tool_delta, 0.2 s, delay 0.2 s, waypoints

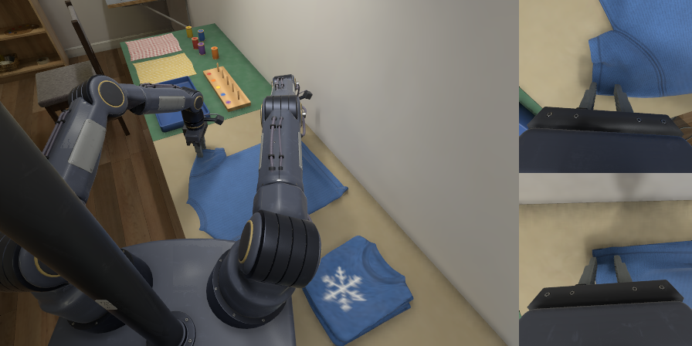R 107 757 868, 16 98 7, 48 -1 -87, 32. L -229 756 776, 1 100 0, -13 0 -99, 32. Base. Camera 1559, -1 75 66, 100 2 0

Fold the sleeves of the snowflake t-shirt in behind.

R500500499500500500500 L500500499499499501500 B500500501
